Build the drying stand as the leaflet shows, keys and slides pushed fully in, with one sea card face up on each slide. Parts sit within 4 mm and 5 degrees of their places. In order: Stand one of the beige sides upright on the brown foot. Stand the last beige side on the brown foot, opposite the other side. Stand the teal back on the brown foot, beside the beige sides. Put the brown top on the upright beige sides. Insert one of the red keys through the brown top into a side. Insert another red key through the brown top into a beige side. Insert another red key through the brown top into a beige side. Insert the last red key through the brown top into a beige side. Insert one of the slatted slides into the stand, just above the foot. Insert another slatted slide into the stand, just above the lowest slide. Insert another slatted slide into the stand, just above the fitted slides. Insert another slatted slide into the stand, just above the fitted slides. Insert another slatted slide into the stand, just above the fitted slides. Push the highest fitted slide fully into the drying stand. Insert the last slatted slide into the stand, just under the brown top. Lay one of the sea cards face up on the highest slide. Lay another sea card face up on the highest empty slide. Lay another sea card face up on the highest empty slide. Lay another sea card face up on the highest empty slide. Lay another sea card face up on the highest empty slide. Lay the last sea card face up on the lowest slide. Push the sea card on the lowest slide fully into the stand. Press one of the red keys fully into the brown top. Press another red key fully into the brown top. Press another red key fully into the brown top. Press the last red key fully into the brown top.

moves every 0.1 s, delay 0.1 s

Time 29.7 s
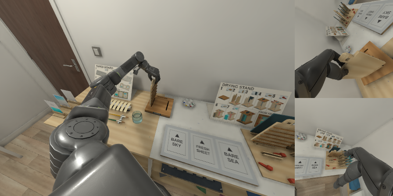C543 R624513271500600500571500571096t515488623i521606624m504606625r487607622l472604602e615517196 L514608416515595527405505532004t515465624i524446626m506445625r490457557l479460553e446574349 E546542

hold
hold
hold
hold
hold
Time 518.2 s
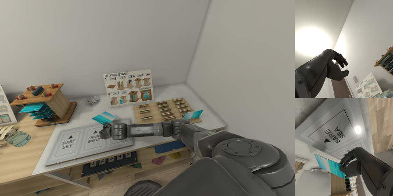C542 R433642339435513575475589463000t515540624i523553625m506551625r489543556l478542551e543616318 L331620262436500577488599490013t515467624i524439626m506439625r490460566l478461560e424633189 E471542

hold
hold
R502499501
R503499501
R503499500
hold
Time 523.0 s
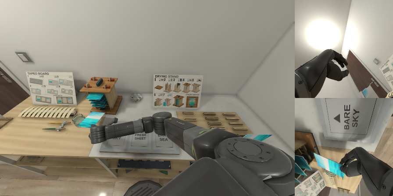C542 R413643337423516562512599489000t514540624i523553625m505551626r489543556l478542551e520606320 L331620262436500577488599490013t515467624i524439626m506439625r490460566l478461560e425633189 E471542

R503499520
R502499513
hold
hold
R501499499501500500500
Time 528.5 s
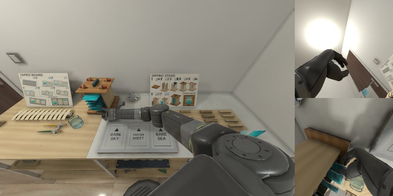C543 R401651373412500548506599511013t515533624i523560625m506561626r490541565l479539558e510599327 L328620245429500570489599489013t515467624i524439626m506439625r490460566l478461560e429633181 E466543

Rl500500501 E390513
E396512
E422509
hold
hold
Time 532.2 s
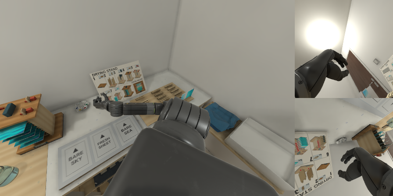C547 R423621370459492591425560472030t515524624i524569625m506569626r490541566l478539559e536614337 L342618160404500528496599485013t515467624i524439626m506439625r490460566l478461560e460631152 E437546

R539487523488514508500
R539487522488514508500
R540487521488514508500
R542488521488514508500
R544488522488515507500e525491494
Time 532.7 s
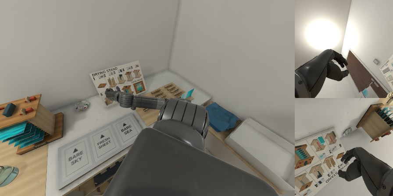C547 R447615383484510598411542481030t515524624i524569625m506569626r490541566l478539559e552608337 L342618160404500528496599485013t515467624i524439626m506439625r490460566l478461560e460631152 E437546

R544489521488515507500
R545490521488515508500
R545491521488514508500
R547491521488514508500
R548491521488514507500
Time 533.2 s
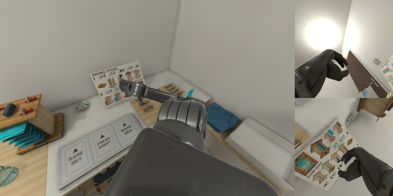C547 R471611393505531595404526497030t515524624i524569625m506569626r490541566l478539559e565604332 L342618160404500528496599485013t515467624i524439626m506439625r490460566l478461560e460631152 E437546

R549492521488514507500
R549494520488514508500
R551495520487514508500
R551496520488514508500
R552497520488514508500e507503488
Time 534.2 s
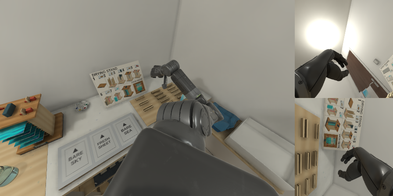C547 R523609411528571564406506535030t515524624i524569625m506569626r490541566l478539559e575604320 L341618160404500528496599485013t515467624i524439626m506439625r490460566l478461560e459631152 E437546

R553506513489513509500
R554508512489513509500
R554510510489513510500
R554511508488513510500
R553512505489513510500
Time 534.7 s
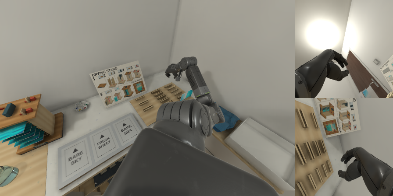C547 R554615418525589538418499557030t515524624i524569625m506569626r490541566l478539559e577602320 L341618160404500528496599485013t515467624i524439626m506439625r490460566l478461560e459631152 E437546

R552514502489513510500
R551517499489513510500
R550518496489512510500
R549519493489512510500
R547520491490512510500
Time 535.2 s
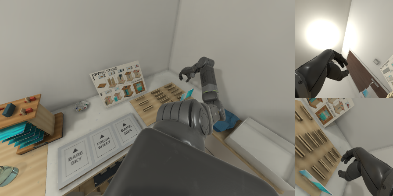C547 R578623417514598517431498572030t515524624i524569625m506569626r490541566l478539559e578599322 L341618160404500528495599485013t515467624i524439626m506439625r490460566l478461560e459631152 E437546

R542518490491511509500
R533515490493508507500
R521510492495506505500
R510505495
R503500498499501500500
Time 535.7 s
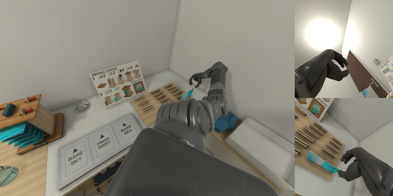C547 R597632412500600501444499583030t515524624i524569625m506569626r490541566l478539559e579593325 L341618160404500528495599485013t515467624i524439626m506439625r490460566l478461560e459631152 E437546

R499498499
hold
hold
hold
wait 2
R497498499
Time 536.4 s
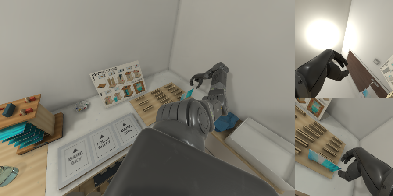C547 R598632412500600500445500584030t515524624i524569625m506569626r490541566l478539559e580592326 L341618160404500527496599485013t515467624i524439626m506439625r490460566l478461560e459631152 E437546

hold
hold
hold
R498504501t500506500i500496500m500494500
R498509502
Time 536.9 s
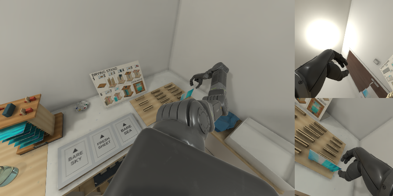C547 R598632412500600500445500584030t515524624i524569625m506569626r490541566l478539559e580592325 L341618160404500527496599485013t515467624i524439626m506439625r490460566l478461560e459631152 E437546

R498516502i500496500m500494499
R498520501t500504500i500496500m500494499
R498518500t500504500i500496500m500494500
R499512499t500504500i500496500
R498506499t500504500i500495500m500495500
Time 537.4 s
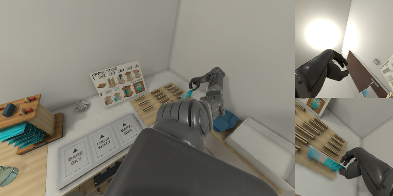C547 R597641412500600500445500584014t515532624i524562625m506559625r490541566l478539559e578594326 L341618160404500528496599485013t515467624i524439626m506439625r490460566l478461560e459631152 E437546

Rt500504500i500495500m500495500
Rt500505500i500495500m500495500
Rt500505500i500495500m500495500
Rt500505500i500495500
Rt499500500i500495500m500499500
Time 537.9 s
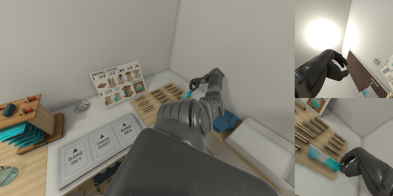C547 R597642412500600500445500584001t515538625i524555626m506553626r490541566l478539559e577595326 L341618160404500527496599485013t515467624i524439626m506439625r490460566l478461560e459631152 E437546

Rt500503499i500499500m500498499
Rt501509496i499498498m500495497r500500498l501501499
Rt502515494i499496497m500493496r500500497l501501497
R499498500t501515495m500492496
Rt501513495i499495498r500500497
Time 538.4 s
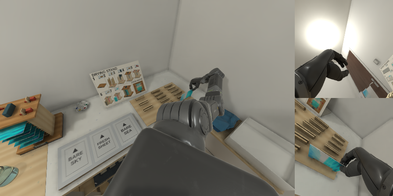C547 R597643412500600500445500584000t515540624i524553625m507552625r490541564l479540557e577595326 L341618160404500527496599485013t515467624i524439626m506439625r490460566l478461560e459631152 E437546

Rr500500497l500500498
R499497499l500500498
R499491499m498492496r500500497l500501498
R499484499
R498476500r500500497l500501498
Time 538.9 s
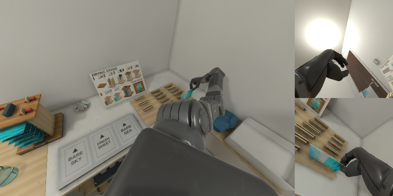C547 R597640412500600500445500584000t515540624i524553625m507552625r490541560l479540554e578594326 L341618160404500527496599485013t515467624i524439626m506439625r490460566l478461560e459631152 E437546

R498471500
R498472500
R498479499r500501498l500501498
R499488499
hold
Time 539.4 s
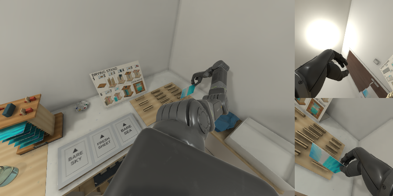C547 R597629412500600500445500584000t515540624i524553625m506552625r490541557l478541552e580591326 L341618160404500527496599485013t515467624i524439626m506439625r490460566l478461560e459631152 E437546

Rr499501499
hold
B500501501
B503507505
B507519514
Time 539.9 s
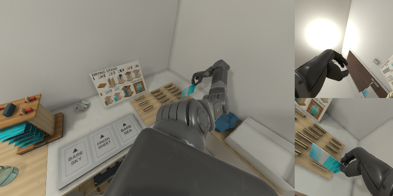C547 R597629412500600500445500584000t515540624i524553625m506552625r490542556l478542551e579591325 L341618160404500527495599485013t515467624i524439626m506439625r490460566l478461560e458631152 E437546

B511533525
B515545534
B518554540
R497497498500500499500 B519559543
B519559544
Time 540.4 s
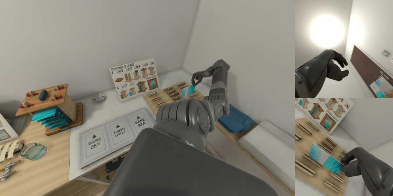C547 R597628412500600500445500584000t515540624i524553625m506552625r490542556l478542551e581591325 L341619160404500527496599485013t515467624i524439626m506439625r490460566l478461560e459631152 E437546

B518556543
R501501501 B516549538
B513540530
R501501501 B509527520
B504513510
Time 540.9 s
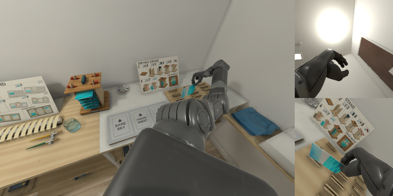C546 R598628413501600500445500584000t515540624i524553625m506552625r490542556l478542551e583591327 L342619161404500528496599485013t515467624i524439626m506439625r490460566l478461560e461631154 E437546

hold
hold
hold
hold
hold
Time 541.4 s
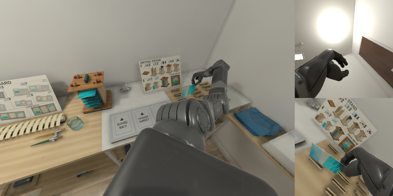C547 R597629412500600500445500584000t515540624i524553625m506552625r490542556l478542551e579591325 L341618160404500527495599485013t515467624i524439626m506439625r490460566l478461560e458631152 E437546

hold
hold
hold
hold
hold
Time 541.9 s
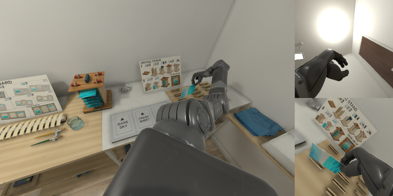C547 R597629412500600500445500584000t515540624i524553625m506552625r490542556l478542551e580591326 L341618161404500528495599485013t515467624i524439626m506439625r490460566l478461560e459631152 E437546

hold
hold
hold
hold
R490498501497501501500
R479496503494502502500
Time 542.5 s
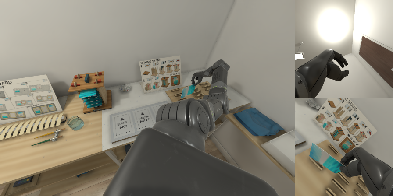C547 R597629412500600500445500584000t515540624i524553625m506552625r490542556l478542551e580591326 L341618160404500528496599485013t515467624i524439626m506439625r490460566l478461560e459631152 E437546

R465495504490504504500
R455495504487506505500
R448496502485507506500
R445497499484508506500
R443499495483508507500
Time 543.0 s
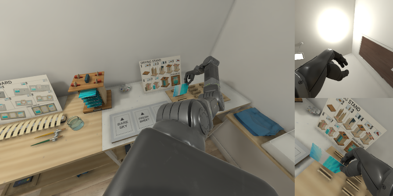C547 R577627413491597479453515587000t515540624i524553625m506552625r490542556l478542551e575592331 L341618160404500527496599485013t515467624i524439626m506439625r490460566l478461560e459631152 E437546

R444500492484509507500
R445501489484509507500
R446501486485510507500
R446502483485511507500
R446503481485511506500
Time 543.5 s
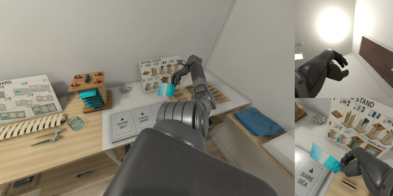C547 R548628407475586455464535587000t515540624i524553625m506552625r490542556l478542551e569598333 L341618160404500527496599485013t515467624i524439626m506439625r490460566l478461560e459631152 E437546

R448503479485511506500e490515496
R449503478486511506500e490516494
R450503476486512506500e489519492
R450503475486512506500e493516490
R450503472486513505500e498513488
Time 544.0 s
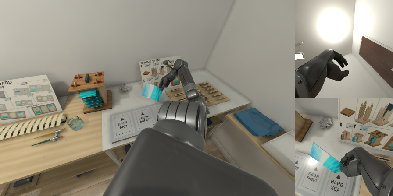C547 R521629395457570442477553581000t515540624i524553625m506552625r490542556l478542551e564606330 L341618160404500527496599485013t515467624i524439626m506439625r490460566l478461560e459631152 E437546

R451503471487513505500e496515487
R453503470487513505500
R453503470486514504500t500512496r500501500
R453503469486514503500
R453504468487514503500
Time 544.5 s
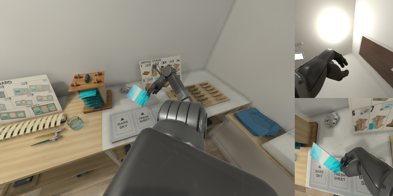C547 R496631379439551440491571570000t515540624i524553625m506551625r490542556l478542551e559616323 L342618160404500527496599485013t515467624i524439626m506439625r490460566l478461560e459631152 E437546

R454504467487514504500
R454504467487514503500
R454505467486514503500
R454506467486514502500
R454507466486514502500
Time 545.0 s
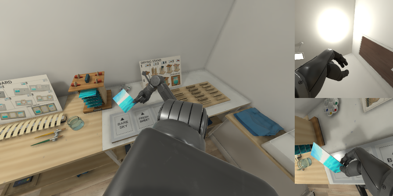C547 R475632364424536446501584555000t515540624i524553625m506551625r490543556l478542551e552624315 L342618160404500527496599485013t515467624i524439626m506439625r490460566l478461560e460631152 E437546

R454507466486514502500
R454509467485513502500
R454511467485513501500
R454513468485513501500
R454514469485512501500e480508481
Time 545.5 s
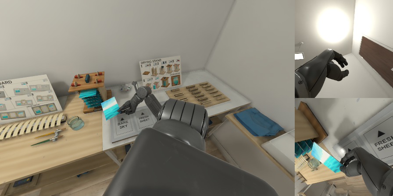C546 R451636347411522459509595530000t515540624i524553625m506551625r490543556l478542551e538633304 L342618160404500527496599485013t515467624i524439626m506439625r490460566l478461560e460631152 E437546

R454518471484511502500e489504491
R456520474484511501500e492502496
R463521479486509501500e494501500
R470517485489507501500e497499505
R479513496493504501500e495499507
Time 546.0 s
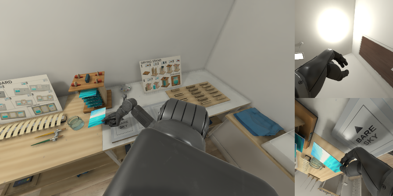C546 R428645333404510473510599502000t515540624i524553625m506551625r490543556l478542551e531636298 L342618160404500527496599485013t515467624i524439626m506439625r490460566l478461560e460631153 E437546

R485509506495502501500e491499507
R491505516
R494502519
R497500514
hold
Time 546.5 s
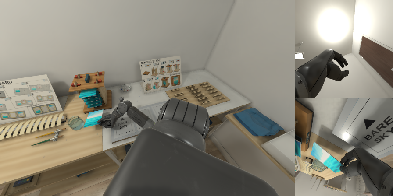C546 R421649336403507476509599494000t515540624i524553625m506551625r490543556l478542551e527635303 L342619160404500527496599485013t515467624i524439626m506439625r490460566l478461560e460631153 E437546

hold
R500500501500501500500
R500500501
Ri499495498l501499501
hold
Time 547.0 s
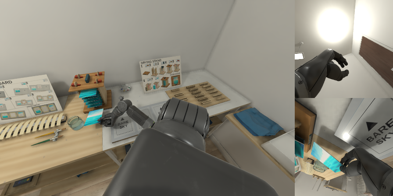C546 R420649337403507477509599494000t515540624i524553625m506551625r490543556l478541551e526635303 L342619160404500527496599485013t515467624i524439626m506439625r490460566l478461560e460631153 E437546

hold
Rl501499501
hold
Rl501499501
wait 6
R500501501
R501501501
hold
hold
hold
R499500504501499502500
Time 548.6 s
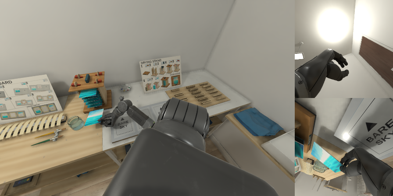C546 R421649337403507477509599494000t515540624i524554625m506551625r490543557l479540552e526635303 L342619160404500527496599485013t515467624i524439626m506439625r490460566l478461560e460631153 E437546

R498501508502498504500
R497501511502498504500
R497502513502498503500
R495502520502499502500
R493503527503500502500
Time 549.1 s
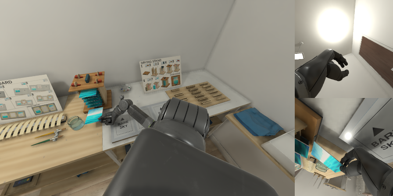C546 R419650342403503474504600497000t515540624i524554625m506551625r490543557l479540552e526634305 L342619160404500528496599485013t515467624i524439626m506439625r490460566l478461560e460631153 E437546

R492504530503500501500
R491504531504500501500
R491505534505500499500
R490507536507501497500
R490509537509501494500
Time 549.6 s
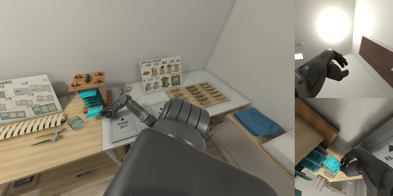C546 R415652358404504474503600504000t515540624i524554625m506551625r490543557l479540552e519631314 L342619160404500527496599485013t515467624i524439626m506439625r490460566l478461560e460631152 E437546

R490509536510501492500
R492506528508501492500
R495503517505501493500
R498501507502501495500
R500500503
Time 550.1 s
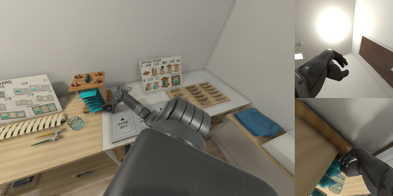C547 R411656371405518477514598517000t515540624i524553625m506551625r490543557l479540552e511626323 L342619160404500527496599485013t515467624i524439626m506439625r490460566l478461560e460631152 E437546

hold
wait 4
R500501500t500506498i499498499m500496498l500499501
R500502500t500501500i500500501m500499500l500500501
R500503500t500499500i500501500m500501500l500501500
Rt500498500i500502500m500502500l500501500
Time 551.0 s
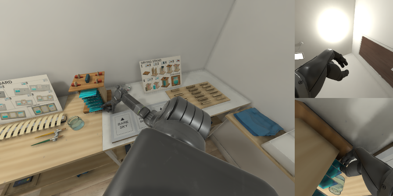C546 R411656372405519477516597517000t515539624i523554625m506552625r490543557l479539553e510625324 L342619160404500527496599485013t515467624i524439626m506439625r490460566l478461560e460631153 E437546

Ri500503499m500503499
Rt500498500i501505500m500503500
Rt500495500i501509501m500507500r500498503l500500502
Ri501511501r500499503l500500503
Rt500496500i501512502r500498507l501499503
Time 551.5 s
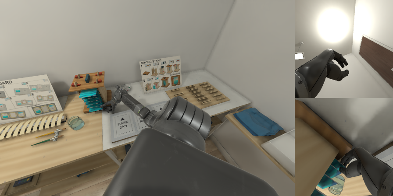C546 R411657372405520477516597517005t515535624i523554624m506556625r490543557l478540553e510625324 L342619161404500527496599485013t515467624i524439626m506439625r490460566l478461560e460631153 E437546

Rt500499500i501509501r500499505l501500502
R501499502i501506501r500500504l500500502
R508499498t500501500r500500502l500500502
R515499494i501502501r500500502
R521499489i500499500l501500502
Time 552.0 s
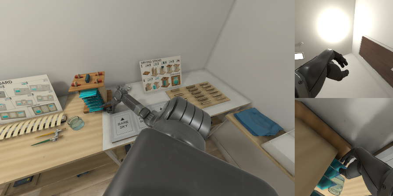C546 R413657370405520477516597517016t515533624i524567626m506560625r490541564l478540557e514627323 L342619160404500527496599485013t515467624i524439626m506439625r490460566l478461560e460631153 E437546

R523498487501500500500i500494500
R517498490503501500500i499494499r500499501
R509498495504502500500l500499501
R504498498507504498500
R503497499510506497500
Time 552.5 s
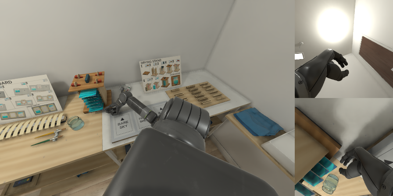C546 R421657366404521480517596521013t515533624i524561625m506560625r490540566l479539559e522630318 L342618160404500527496599485013t515467624i524439626m506439625r490460566l478461560e460631153 E437546

R502497499513507496500
R502497499514508496500
R502497498515509495500
R502497498516510494500
R501497498516510494500e498506484
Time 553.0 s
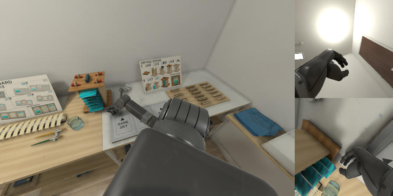C546 R422656366405531500529587540013t515533624i523561625m506560625r490540566l478539560e524633310 L342619160404500527496599485013t515467624i524439626m506439625r490460566l478461560e460631152 E437546

R500497499516510494500
R501497500515509494500
R501496500515509493500
R502494501515510492500
R502492501515510492500
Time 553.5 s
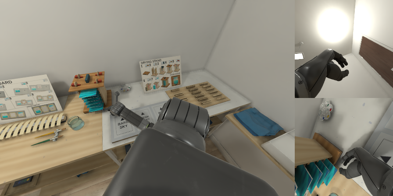C546 R423655367410538523544571555013t515533624i523561625m506560625r490540566l478539560e521635304 L342619160404500527496599485013t515467624i524439626m506439625r490460566l478461560e460631153 E437546

R503489503514510492500e488502491
R504486504514510491500e488501495
R505482506513509491500
R506480506511509492500
R506481506508507494500
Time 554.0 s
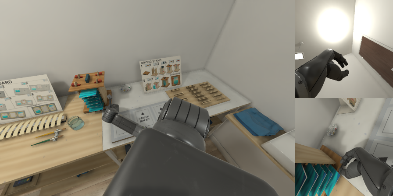C546 R426647369423542549564546561013t515533624i523561625m506560625r490540566l478539560e514636299 L342618160404500527496599485013t515467624i524439626m506439625r490460566l478461560e460631153 E437546

R504483505506506496500
R502490503503503497500
hold
hold
hold
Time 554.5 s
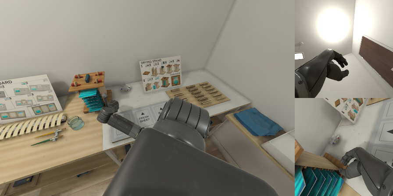C546 R428642371429542557571538560013t515533624i523561625m506560625r490540566l478539560e511635299 L342619160404500527496599485013t515467624i524439626m506439625r490460566l478461560e460631153 E437546

B501502499
B504510495
R500500501 B509520490
B515531484
B520540479
B523549474
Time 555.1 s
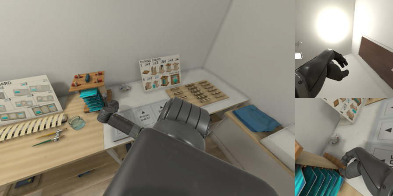C547 R427642371429542557570539560013t515533624i523561625m506560625r490540566l478539560e508635296 L341618160404500527495599485013t515467624i524439626m506439625r490460566l478461560e455631150 E437546

B526555471
B529559469
B530560469
B530561468
B529559468
